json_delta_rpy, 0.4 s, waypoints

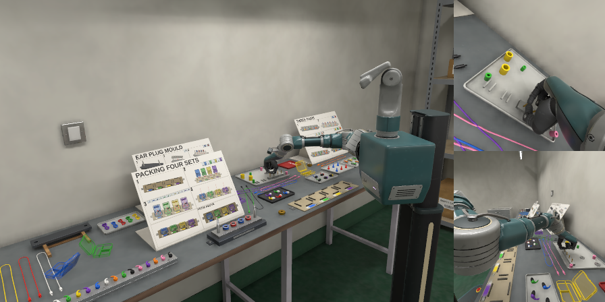R 356 -625 30, 1 0 -100, 56 -83 0, 0, tips 18 38 106, 19 51 107, 6 43 70, -9 40 62, -21 39 56. Base. Camera 640 1098 668, -3 -96 -27, -100 4 -5

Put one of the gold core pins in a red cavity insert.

{"arm": {"position": {"x": -1.4, "y": 0.3, "z": 38.9}, "thumb": {"thumb_x": 0.6, "thumb_y": 7.2, "thumb_z": -3.7}, "index": {"index_x": 1.0, "index_y": -6.2, "index_z": -2.5}, "middle": {"middle_x": 0.1, "middle_y": 0.1, "middle_z": -5.8}, "ring": {"ring_x": -0.9, "ring_y": 0.9, "ring_z": -4.4}, "little": {"little_x": -0.2, "little_y": 1.3, "little_z": -3.3}}, "base": {"forward": 0.1, "left": 0.0, "turn_left": 0.0}}
